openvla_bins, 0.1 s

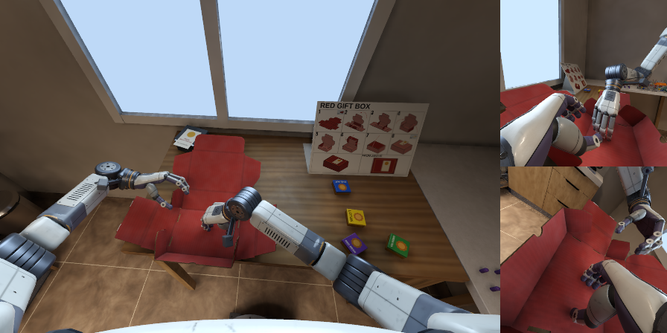R -109 220 717, 4 65 76, -96 -17 20, 53, tips 15 13 125, 21 83 126, 4 80 126, -13 80 122, -28 82 110. L -245 108 686, 64 74 19, -76 65 -2, 51, tips 30 -20 125, 21 -88 125, 4 -85 127, -13 -82 122, -27 -82 109. Base. Head 0 50. Camera 709, 0 -64 -76

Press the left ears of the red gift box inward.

128 128 128 128 128 128 150 128 128 128 128 128 128 128 128 128 128 128 128 128 128 128 128 128 128 128 128 128 115 128 111 115 129 120 122 128 115 121 127 111 121 125 119 123 128 128 128 128 128
